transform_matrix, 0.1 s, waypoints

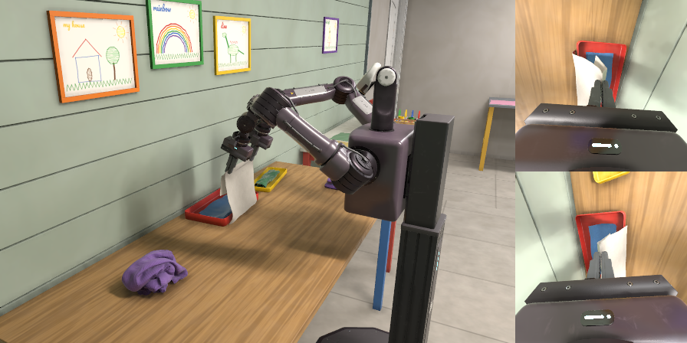R 623 -101 996, 38 4 -93, -92 -11 -38, 3. L 601 92 996, 37 4 -93, 92 11 38, 2. Base. Camera -290 1354 1486, 49 -82 -31, -86 -52 0
right matrix: 0.114 -0.919 0.376 0.623 -0.993 -0.107 0.039 -0.101 0.005 -0.378 -0.926 0.996; gripper: 0.003
left matrix: -0.119 0.920 0.374 0.601 0.993 0.111 0.044 0.092 -0.001 0.377 -0.926 0.996; gripper: 0.002
base: 0.000 0.000 0.000

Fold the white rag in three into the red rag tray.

right matrix: 0.114 -0.921 0.372 0.661 -0.993 -0.106 0.043 -0.097 0.000 -0.374 -0.927 0.982; gripper: 0.006
left matrix: -0.112 0.924 0.367 0.639 0.994 0.104 0.040 0.096 -0.002 0.369 -0.929 0.983; gripper: 0.000
base: 0.000 -0.001 0.000
